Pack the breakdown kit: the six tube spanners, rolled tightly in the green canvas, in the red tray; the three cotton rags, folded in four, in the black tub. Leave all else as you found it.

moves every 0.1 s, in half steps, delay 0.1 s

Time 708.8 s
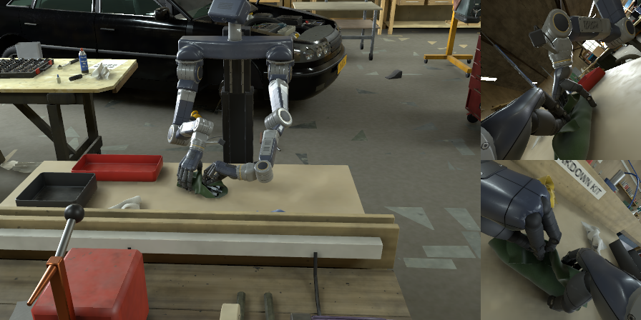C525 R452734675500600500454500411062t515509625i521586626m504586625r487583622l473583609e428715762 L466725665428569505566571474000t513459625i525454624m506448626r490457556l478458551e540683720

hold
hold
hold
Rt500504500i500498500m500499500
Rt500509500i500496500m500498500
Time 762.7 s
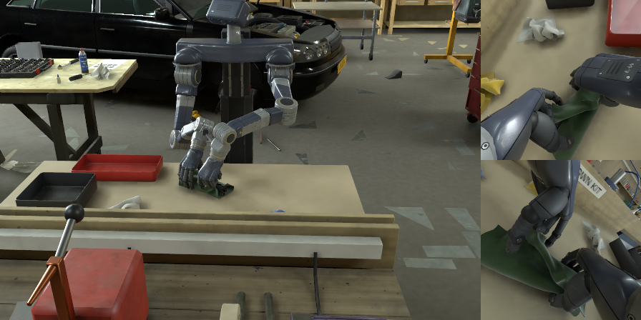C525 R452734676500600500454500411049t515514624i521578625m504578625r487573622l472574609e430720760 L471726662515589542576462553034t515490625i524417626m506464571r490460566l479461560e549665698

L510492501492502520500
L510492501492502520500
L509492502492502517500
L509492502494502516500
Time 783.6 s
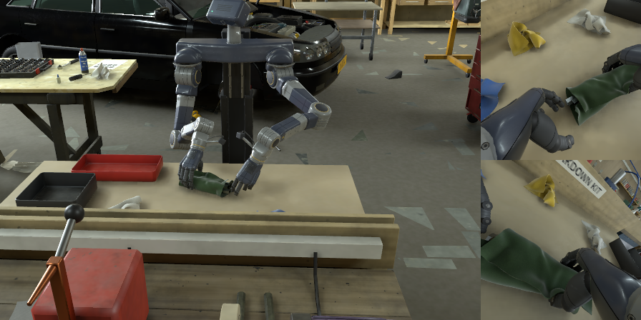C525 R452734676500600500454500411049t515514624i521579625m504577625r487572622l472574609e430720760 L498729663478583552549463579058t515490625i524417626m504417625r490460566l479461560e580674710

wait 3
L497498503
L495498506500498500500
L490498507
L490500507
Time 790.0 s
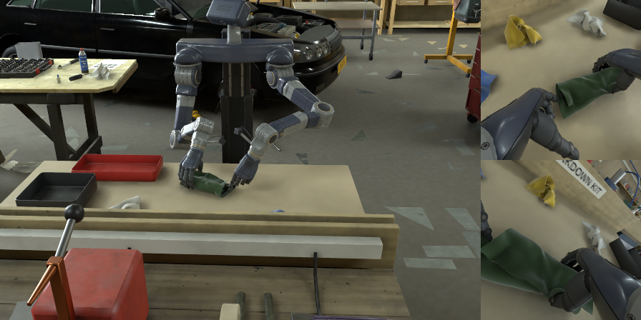C525 R452734676500600500454500411049t515514624i521578625m504578625r487572622l472574609e430720760 L495727672474579556545459580071t515512623i515395624m506456577r490460566l479461560e583674712

Lm500500498
Lt500492502i500508502
L497498500500498500500t500488502i500516502
L494498497t500488501i500516501
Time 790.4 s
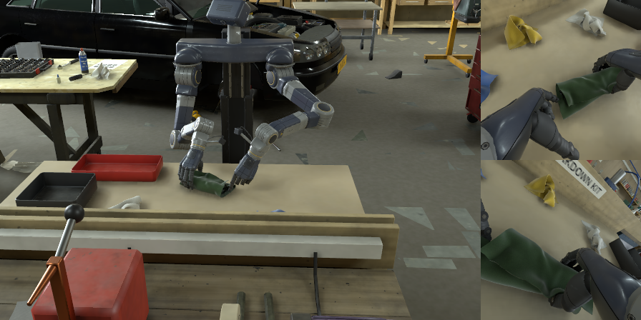C525 R452734676500600500454500411049t515514624i521578625m504578625r487572622l472574609e430720760 L495727671473579555544459580060t515506625i515403626m506456574r490460566l479461560e583674712

L491498498501498499500t500489500i500511500
L492500500501498499500t500491500i500511500
L492500500501498499500t500489500i500512500
L493500499501498499500t500489500i500511500
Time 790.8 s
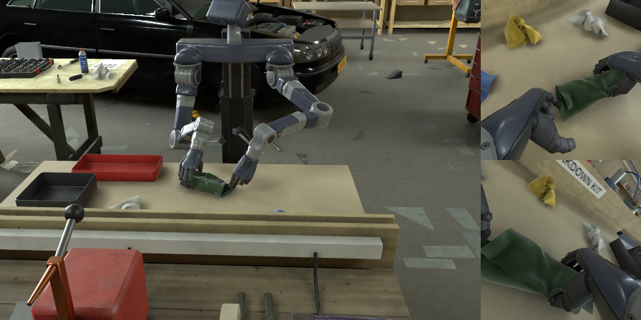C525 R452734676500600500454500411049t515514624i521578625m504578625r487572622l472574609e430720760 L493727671473578556543458580039t515492625i515420626m506456574r490460566l479461560e581674711

L493500499501498499500t500491500i500511500
L493500499501498499500t500491500i500505500
L493500499501498499500t500491500i500505500
L493500499503498500500t500500499i500505499
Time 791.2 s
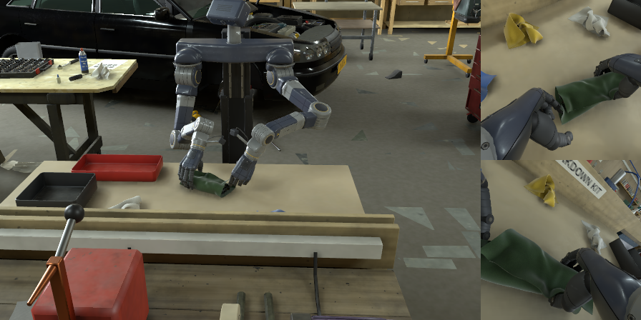C525 R452734676500600500454500411049t515514624i521578625m504578625r487572622l472574609e430720760 L492727670473578557541456580022t515481625i515429626m506457574r490460566l479461560e580674709

L494500500t500491498i501515497m500500498r500499498l500499499
L496500502501498499500t500498500i500502500m499500500r499500500l500499500
L496500502501496499500t501489498i501507498m500500499r500500499l500500499
Lt500500501i499493501m500500501r500500501l500500501
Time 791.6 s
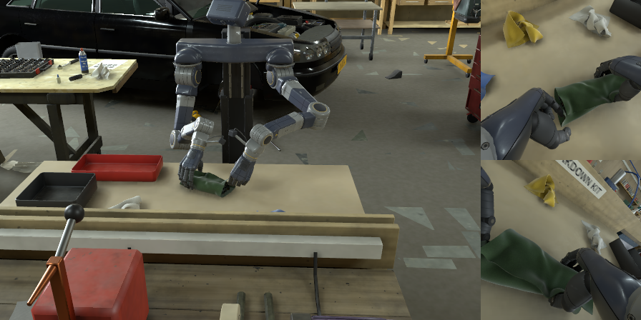C525 R452734676500600500454500411049t515514624i521578625m504578625r487572622l472574609e430720760 L490727670473577557539454580013t515475624i516437624m506457573r490460565l479461559e579674709

L499498504501498499500i499494501
Lm500500501
L499500504501498499500
L499500504503498500500
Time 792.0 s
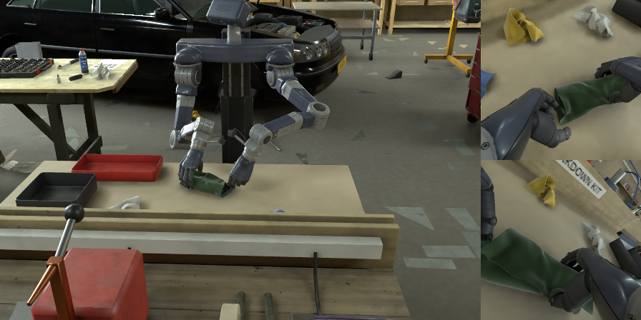C525 R452734676500600500454500411049t515514624i521578625m504578625r487572622l472574609e430720760 L490727670472577558537453580016t515476625i515431625m506457574r490460566l478461560e578673708

L500500503503498500500
hold
L499498504501498499500
hold
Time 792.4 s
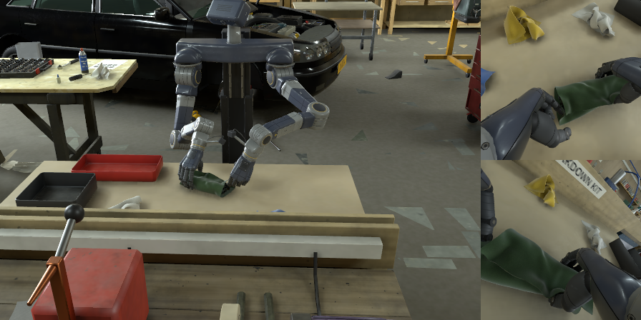C525 R452734676500600500454500411049t515514624i521578625m504578625r487572622l472574609e430720760 L490727670472576559536452580017t515476625i515431625m506457574r490460566l478461560e578673708

L499500504501498499500
L500500503503496500500
L500500503
hold
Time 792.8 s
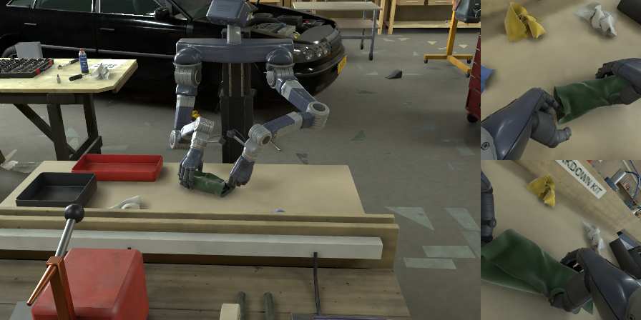C525 R452734676500600500454500411049t515514624i521578625m504578625r487572622l472574609e430720760 L490727671471575559534450580017t515476625i515431625m506457574r490460566l478461560e578674708

hold
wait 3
L502500510
L504500517501500499500
L505500518e509494502
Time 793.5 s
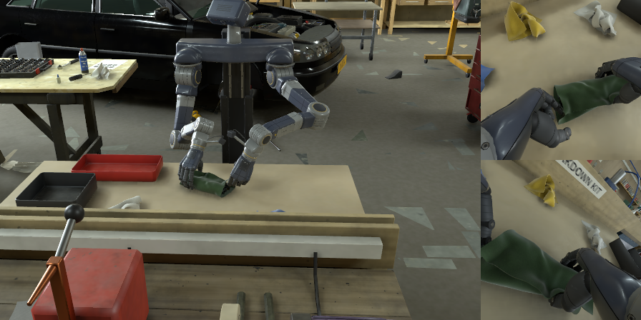C525 R452734676500600500454500411049t515514624i521578625m504578625r487572622l472574609e430720760 L490727672471575560534450580017t515476625i515431625m506457574r490460566l478461560e579674709

L505500515
L502500510
hold
hold
